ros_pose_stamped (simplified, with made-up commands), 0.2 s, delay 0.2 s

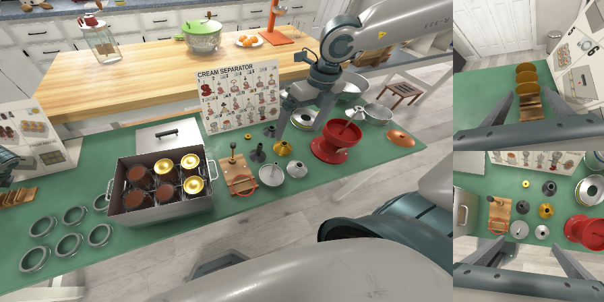R 421 -362 260, 0 0 -100, 0 -100 0, 128. L 639 742 43, 0 74 -67, 100 0 0, 82. Base. Camera 126 -23 654, 58 -20 -79, -32 -95 0
right_pose: {position: {x: 0.4211, y: -0.3624, z: 0.2601}, orientation: {x: -1.000, y: 0.000, z: 0.001, w: 0.001}}
right_gripper: {position: 0.1280}
left_pose: {position: {x: 0.6386, y: 0.7417, z: 0.0429}, orientation: {x: -0.647, y: -0.646, z: -0.285, w: 0.287}}
left_gripper: {position: 0.0818}
base: {forward: 0.0000, left: 0.0000, turn_left: 0.000}

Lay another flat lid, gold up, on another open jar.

right_pose: {position: {x: 0.4210, y: -0.3625, z: 0.2601}, orientation: {x: -1.000, y: 0.000, z: 0.001, w: 0.001}}
left_pose: {position: {x: 0.6391, y: 0.7435, z: 0.0418}, orientation: {x: -0.647, y: -0.646, z: -0.286, w: 0.286}}
left_gripper: {position: 0.0418}
base: {forward: -0.0001, left: 0.0000, turn_left: 0.000}
